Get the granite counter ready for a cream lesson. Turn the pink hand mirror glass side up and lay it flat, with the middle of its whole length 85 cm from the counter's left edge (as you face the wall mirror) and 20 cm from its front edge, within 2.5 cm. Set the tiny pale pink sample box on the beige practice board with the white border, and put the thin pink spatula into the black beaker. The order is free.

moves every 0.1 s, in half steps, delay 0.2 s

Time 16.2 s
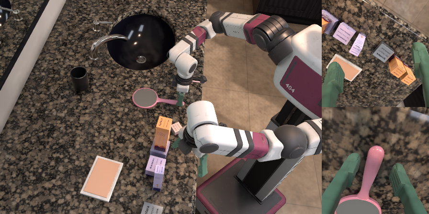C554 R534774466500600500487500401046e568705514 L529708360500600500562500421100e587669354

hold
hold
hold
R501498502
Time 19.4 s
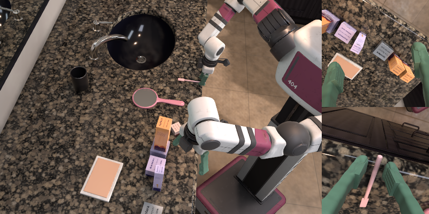C554 R562782500493600501488500401024e591682529 L529706360500600500562500421100e587666354

hold
R500508500500500500490
R500508500500500500490
R500508500500500500490
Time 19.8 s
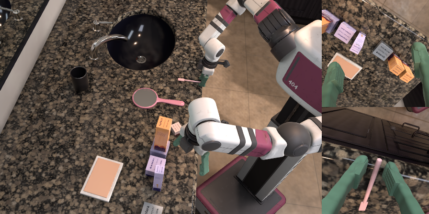C554 R562783499492600501488500401024e593684528 L529706359500600500562500421100e587666354

hold
hold
R499508503500500500491
R499508503500500500493
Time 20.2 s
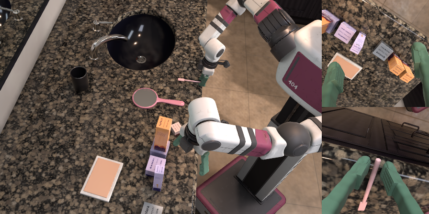C554 R562784499492600501488500401014e593684528 L529706359500600500562500421100e587666354

hold
hold
hold
hold
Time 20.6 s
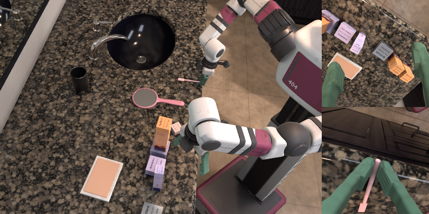C554 R562784499492600501488500401006e593685528 L529706359500600500562500421100e587666354

hold
R499494503
R496480501
R484464498498508501500
R470458495496518501500
R442462491494532500500
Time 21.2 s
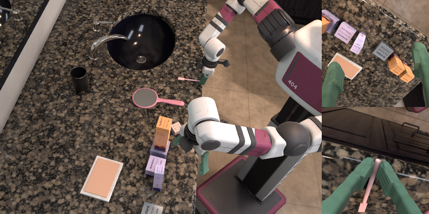C554 R562782500492600501488500401006e592682529 L529706360500600500562500421100e587666354

R417468486490544502500
R403474483487550505500
R398476482485550506500
R398472482483548507500
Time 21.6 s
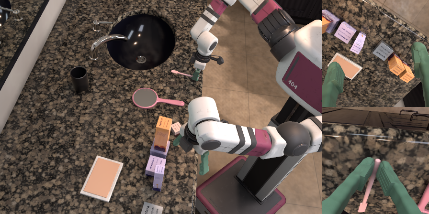C554 R550774498492600498466496406006e580673528 L529706360500600500562500421100e587666354

R399468480482546509500
R403466478480544510500
R403462478478544511500
R403458478477542511500
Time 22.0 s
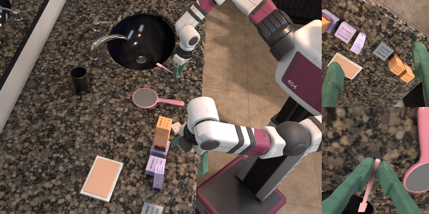C554 R528767493485598490435483426006e571673525 L529706360500600500562500421100e587666354

R404456480475542512500
R406454479474542510500
R408450481472540511500
R411446482468540511500
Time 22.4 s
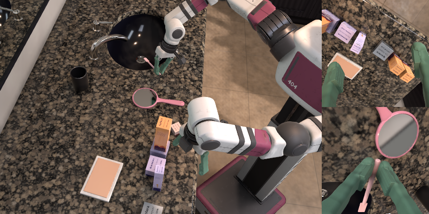C554 R506758489474594480417467455006e566674522 L529706360500600500562500421100e587666354

R411442482466540511500
R413440481466540511500
R413438483463538510500
R415436487460538512500
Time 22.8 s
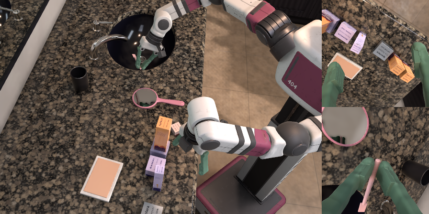C554 R486746485460586469411455492006e561677519 L529706360500600500562500421100e587666354

R416434488460538512500
R416434488458536514500
R415430491459534516500
R416430495459532516500
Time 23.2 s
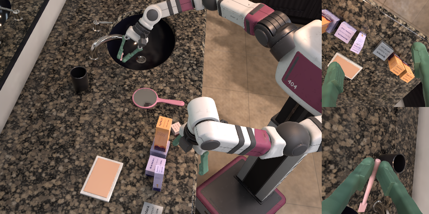C554 R467732482443572460418452531006e556681515 L529706360500600500562500421100e587666354

R416430495458532519500
R417428497459534521500
R418428500461534520500
R421430501463534521500
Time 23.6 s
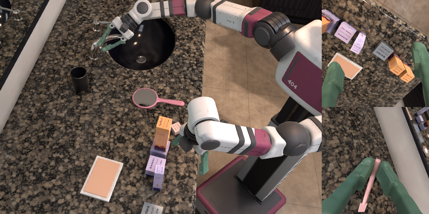C554 R449716480426551456435459564006e549687508 L529706360500600500562500421100e587666354

R425434500465532520500
R436442497472528517500
R450454498480524514500
R467468498487518510500
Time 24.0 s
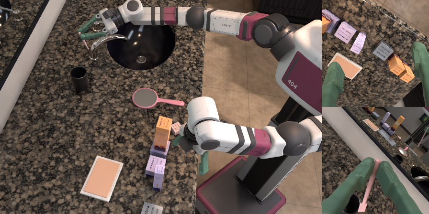C554 R431701481410527465458474587006e540690497 L529706360500600500562500421100e587666354

R482480498491512506500
R494490500
R498498501499502503500
hold
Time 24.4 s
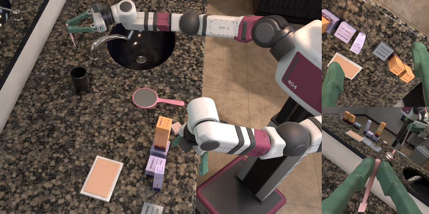C554 R423693480405517475472483594006e535690489 L529706359500600500562500421100e587666354

hold
hold
R502506499 L502506499
R502518499e501518502 L502518499e500520500
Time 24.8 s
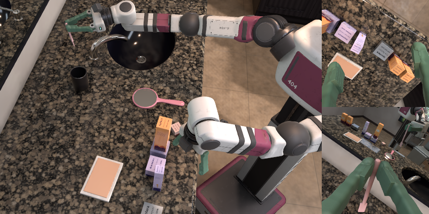C554 R423693480404516476473483595006e535690488 L529706360500600500562500421100e587666354

R502532499e501534502 L500532500e500532500
R500544500e500542500 L500544500e500542500
R498550501e500544496 L500550500e500548500
R500546500e499542498 L500546500e500544500
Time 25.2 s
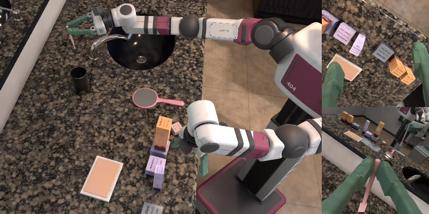C554 R423697480404516476473483595006e535694488 L529710360500600500562500421100e587670354

R500538500e500538500 L500540500e500538500
R502536499e500538500 L502536499e500538500
R502536499e500538500 L502534499e500538500
R502538499e500538500 L502536499e500538500
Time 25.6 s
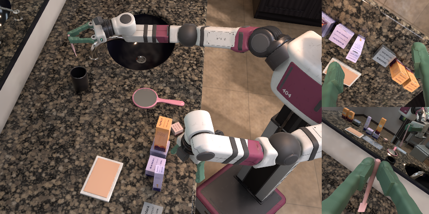C554 R423708480404516476473483595006e535703488 L529720360500600500562500421100e587680354

R500534500e500536500 L500536500e500536500
R500538500e500538500 L500540500e500538500
R500538500e500538500 L500538500e500538500
R500538500e500538500 L502538499e500538500
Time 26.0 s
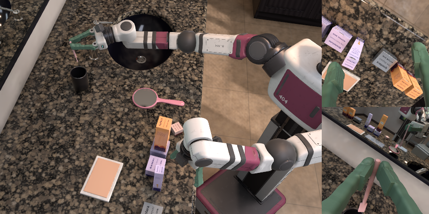C554 R423716480404516476473483595006e535712488 L529728360500600500562500421100e587688354

R500536500e500538500 L502536499e500538500
R502536499e501538502 L502538499e500538500
R502530499e501534504 L500532500e500532500
R500520500e500526504 L500520500e500522500
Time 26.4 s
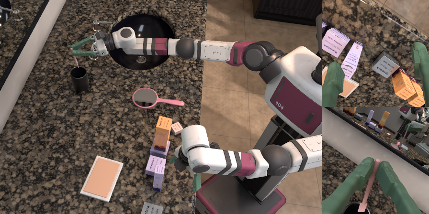C554 R423724480404516476473483595006e535720488 L529737360500600500562500421100e587697354

hold
hold
hold
hold
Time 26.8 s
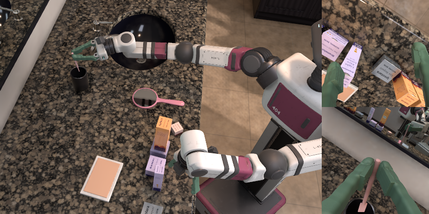C554 R422729480404516476473483595006e535726488 L529742360500600500562500421100e587702354

hold
R503512501
R503526503
R506546504
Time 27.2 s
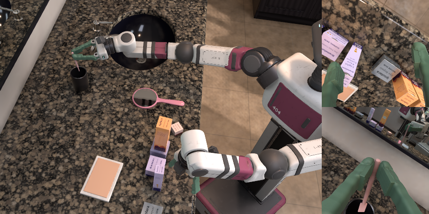C554 R423729480404516476473483595006e535726488 L529741360500600500562500421100e587702354

R509564505
R509576507500502500500
R508578510
R507564506
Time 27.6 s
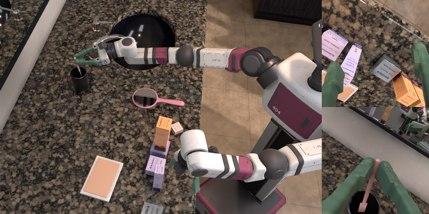C554 R424738481404516475473483595006e536731487 L529741360500600500562500421100e587702354

R506546504
R505530502
R503518501500500500516
R502508499
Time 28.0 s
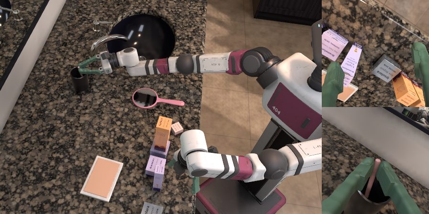C554 R425751482404516476474483595006e537736481 L529741360500600500562500421100e587702354

R501508502
hold
hold
hold
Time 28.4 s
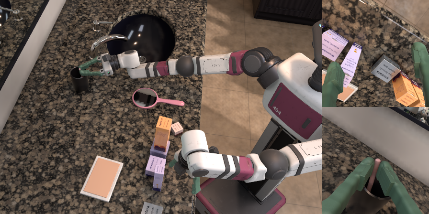C554 R426754482404515476473483595006e536736479 L529741359500600500562500421100e587702354

hold
hold
hold
R502498499
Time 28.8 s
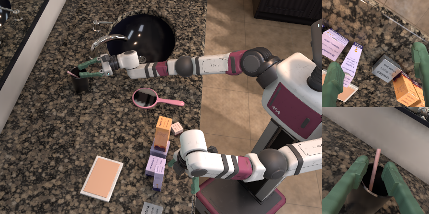C554 R425756483404516476474483595022e536736479 L529742360500600500562500421100e587702354

hold
hold
hold
R503498503
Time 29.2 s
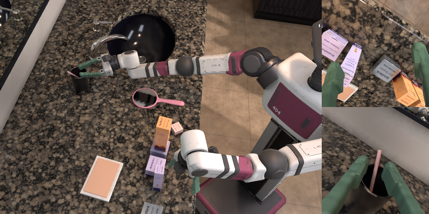C554 R426755483404515476474483595022e536737480 L529741360500600500562500421100e587702354

R505494507501502502500
R509488512
R517484515501502502500
R529482512500500500500
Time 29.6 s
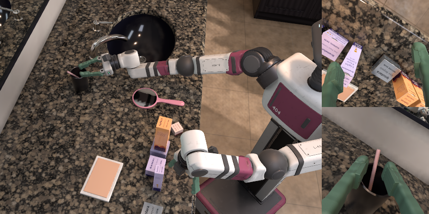C554 R426755483404515476474483595022e537737481 L529741360500600500562500421100e587702354

R543484505501494497500
R562486482502480495500
R576490459501466491540
R580500440502454488540
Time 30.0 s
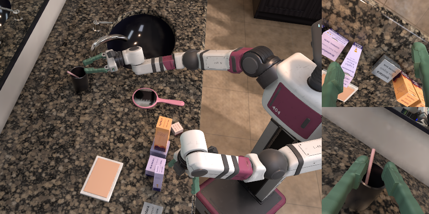C554 R432751486404516476473482595022e546739494 L529741360500600500562500421100e587702354

R577512433503446490540
R576518431503444490540
R579518434502444488540
R584518441502446488538
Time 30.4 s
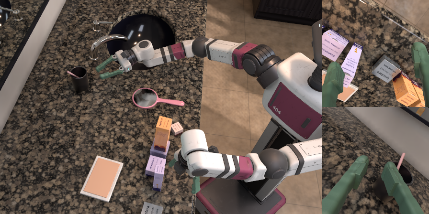C554 R449751475417523449445483582023e555734507 L529741360500600500562500421100e587702354

R591518447502446488500
R594514450504444488500
R597512453504444490500
R600512454508444488500
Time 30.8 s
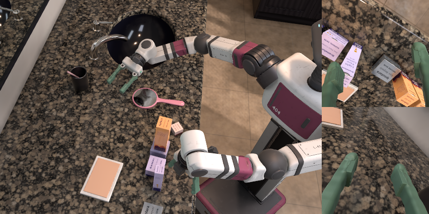C554 R467755462445530422416488554056e557732510 L529741360500600500562500421100e587702354

R600514454513446489500
R600512454520446492500
R602510453526448494500
R600508449529450497500
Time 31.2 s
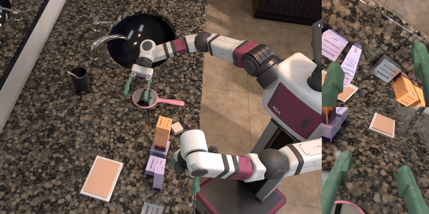C554 R488758451482538409402493516068e557730511 L529741360500600500562500421100e587702354

R598504450530450501500
R598498454531454503500
R594498460529460503500
R576506470523468504500
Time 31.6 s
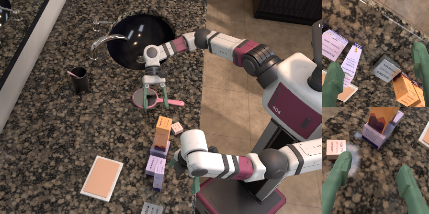C554 R510760441516557419402496478068e555726511 L529741360500600500562500421100e587702354

R556516480516478502500
R532522487509488501500
R512520493
hold
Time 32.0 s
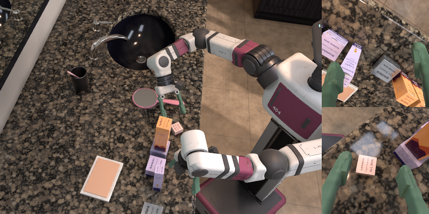C554 R527762434531570436410499456068e553726510 L529741360500600500562500421100e587702354

R500504500
hold
hold
R501510497
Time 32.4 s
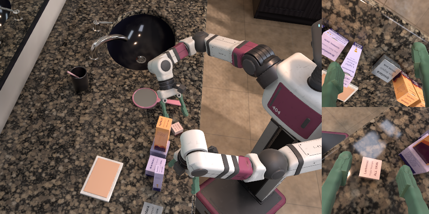C554 R528765433532571437411500454068e553729509 L529741360500600500562500421100e587702354

R504524494500498500500
R506540489500496500500
R509552486500494500500
R508552488
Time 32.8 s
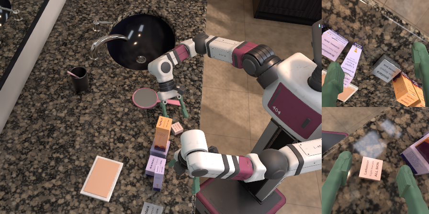C554 R529766432532571437411500454068e554732507 L529741360500600500562500421100e587702354

R504544494500498500500
R502532499
R502520499
R502510499
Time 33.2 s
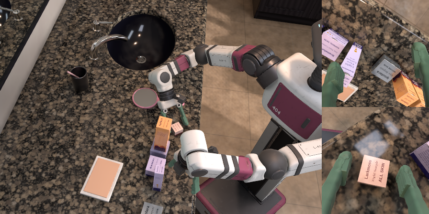C554 R530778430535571438413500451068e556742502 L529741360500600500562500421100e587702354

hold
hold
R500498500500500500465
hold
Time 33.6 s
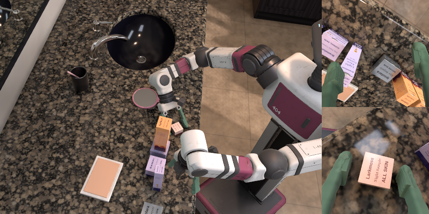C554 R530781430535571438413500451068e557744501 L529741360500600500562500421100e587702354

hold
R500500500
hold
hold
R500500500
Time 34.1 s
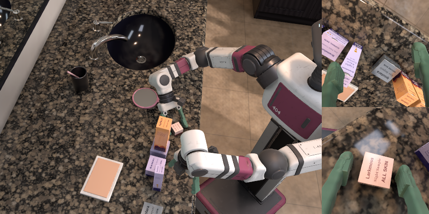C554 R530781430535571438413500451062e557744501 L529741360500600500562500421100e587702354

hold
hold
hold
hold
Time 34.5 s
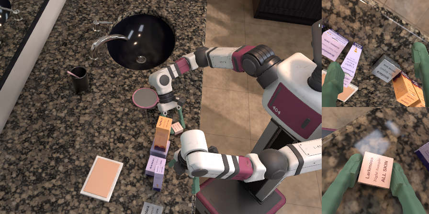C554 R530781430535571438413500451039e557744501 L529741360500600500562500421100e587702354

hold
R499492503
R497482503
R494466507
R486452508501504502500
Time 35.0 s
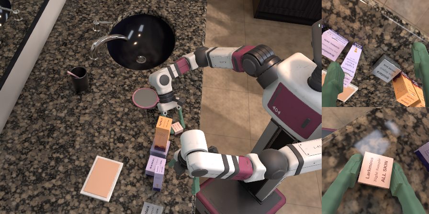C554 R530781430535571438413500451038e557743502 L529741360500600500562500421100e587702354

R464444506503510501500
R440446500503518501500
R417460492503528501500
R402476487504534500500
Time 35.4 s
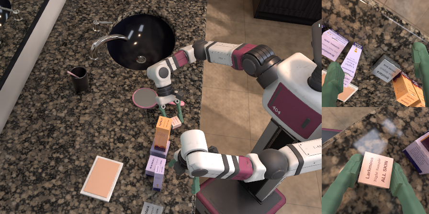C554 R526771432532572438411500454038e553736504 L529741360500600500562500421100e587702354

R399486478504536500500
R399492469504538500500
R407496455506540500500
R416496441506538500500
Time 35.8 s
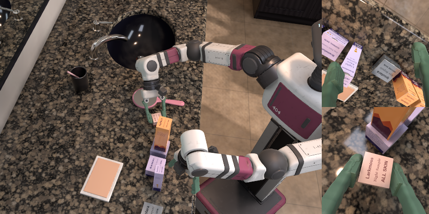C554 R506764429518573434403501475038e545733498 L529741360500600500562500421100e587702354

R426498428504536500500
R433498419504534500500
R438496415503534503500
R442496413500534504500
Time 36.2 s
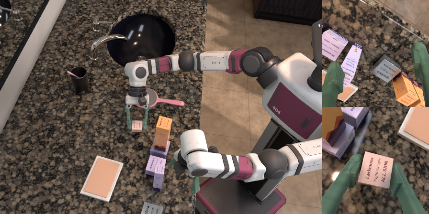C554 R487763417501576435400503503038e537735483 L529741360500600500562500421100e587702354

R442496413498536505500
R440496414496536506500
R444496414494536507500
R450500419491534506500
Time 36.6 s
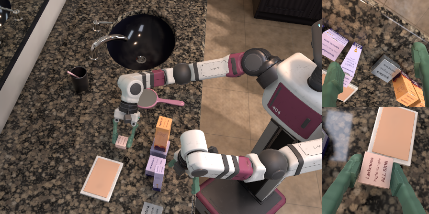C554 R474762398483576437404502528038e531735465 L529741360500600500562500421100e587702354

R463510435493526505500
R479520452496518506500
R490522474498510505500
R496520491
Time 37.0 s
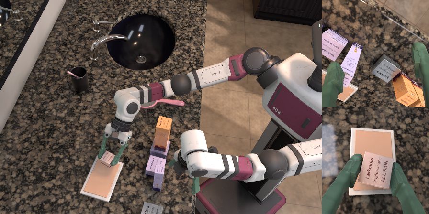C554 R463763382467572439413501549038e529733450 L529741359500600500562500421100e587702354

R500512500
hold
R502500499
hold
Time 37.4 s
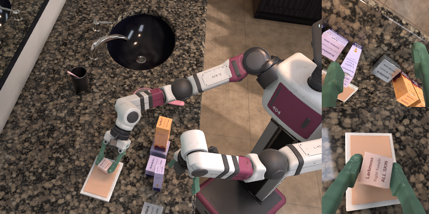C554 R461767378462571440415500553038e530734446 L529741360500600500562500421100e587702354

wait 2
R499512498
R499528498
R497538497
R497540497
